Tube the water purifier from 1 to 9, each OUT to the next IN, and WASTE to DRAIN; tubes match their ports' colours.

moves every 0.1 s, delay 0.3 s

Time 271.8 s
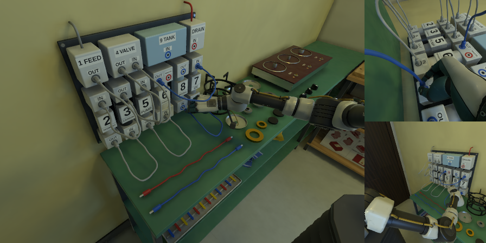C542 R506642427434562543425451456003t515535624i516560626m507545562r490542556l478542551e618601373

R500497500500500500500
hold
hold
hold
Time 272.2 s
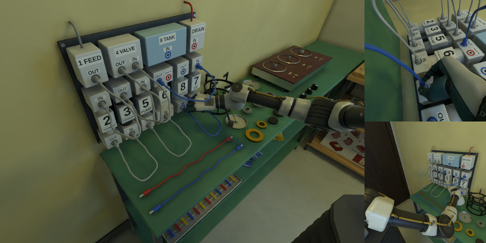C542 R504642429435562543424451457003t515535624i516560626m507545562r490542556l478542551e615601373

R498497502t502522492i503477491m500500501
R497497505t503529488i505471487r500501500
R496497507t503529487i505471486
R496498507t503529487
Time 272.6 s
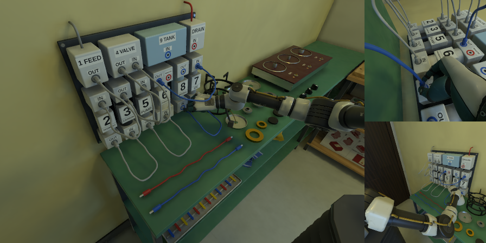C542 R504642429435562543424451457003t515535624i516560626m507545563r490542556l478542551e614601373

hold
hold
hold
hold
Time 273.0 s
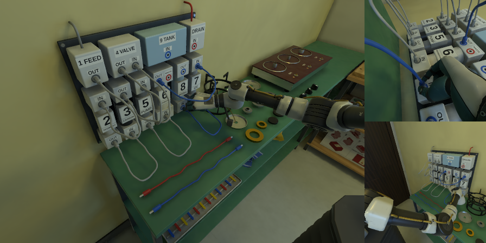C542 R504642430435563543424451457002t517535624i517559626m507545563r490543556l478542551e612601373

R499499501t500517494i502483493
R501499497501500500500t500502500i500498500
R503500495502497501500t500498500i500502500
R505500492503493503500t501496500i500503500
R508499489504490503500t500494499i499504499m500499502r500499502l500499501
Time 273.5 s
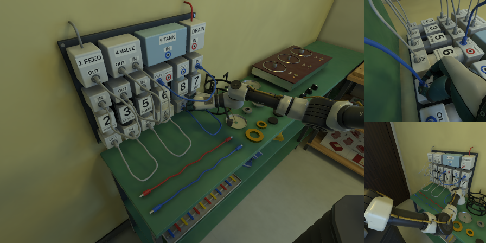C542 R504642430435562543424451457003t516535624i517560626m507545563r490543556l478542551e613601373

R509498488505490503500i499504499m500499505l500499504
R507497492503494502500t499497500i499502500m499498507r500498506l500499503
Ri499501500m499499507r500499504l501499505
Rm500500502l500500503
